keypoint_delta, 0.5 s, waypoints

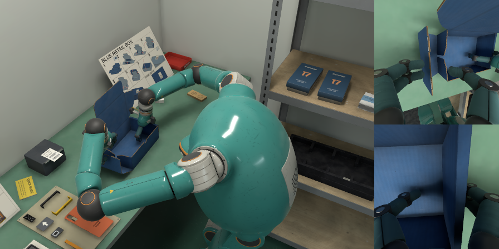R -206 1187 1383, -12 99 11, 43 -4 90, 60, tips 0 -39 137, 12 38 139, -12 38 139. L -324 1076 1149, -1 90 44, 48 -38 79, 42, tips 0 30 130, 12 -29 130, -12 -30 131. Base. Camera 1201, 0 63 78, 100 1 0

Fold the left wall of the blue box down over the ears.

R500508498500503500506499511t500494503i500500500m500500500 L462555431516478520521490535t500499500i500500501m500501500
